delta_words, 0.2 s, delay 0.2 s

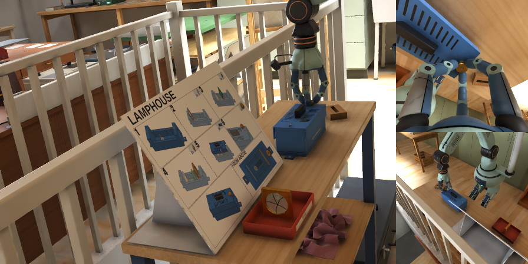R 256 429 1395, 1 100 -1, 31 1 95, 19, tips 0 -18 145, 16 7 146, -14 10 146. Base. Camera 521, -4 33 94, 99 13 0

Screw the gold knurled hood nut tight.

R up 2 ccw 2 close 1t500498500i501502500m499501500
